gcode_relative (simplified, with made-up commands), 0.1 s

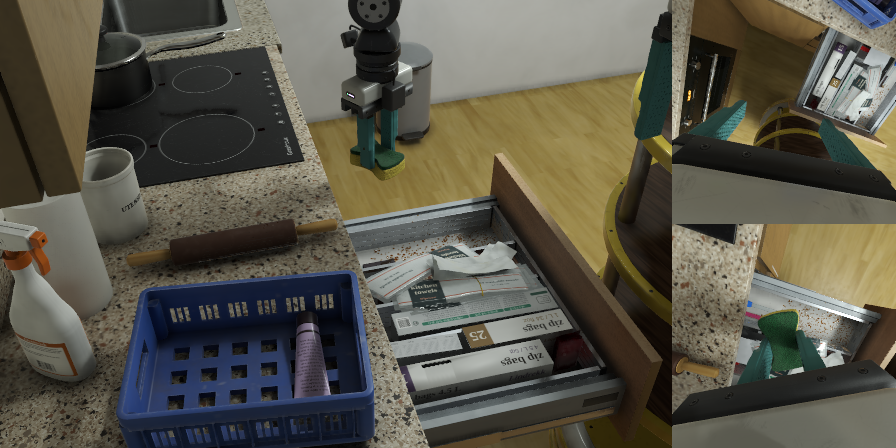R 585 -335 244, 0 0 -100, -93 -37 0, 36. L 499 176 516, 0 0 -100, 0 -100 0, 110. Camera 966 552 865, -25 -74 -62, -93 36 -5

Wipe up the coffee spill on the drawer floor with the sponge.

T1 G91 G1 X-7.6 Y0.3 Z-10.2 A-0.1 B0.0 C-4.2 S34.3
